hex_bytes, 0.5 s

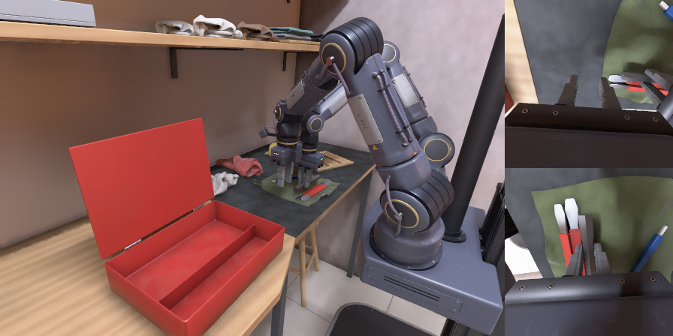R 198 434 934, 0 100 0, -75 0 66, 17. L 114 383 840, 0 100 0, 63 0 77, 34. Base. Camera 471, 1 38 93, 100 -2 0

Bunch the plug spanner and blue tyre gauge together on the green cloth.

80780082A800800800E64800800800800800800B09800800800
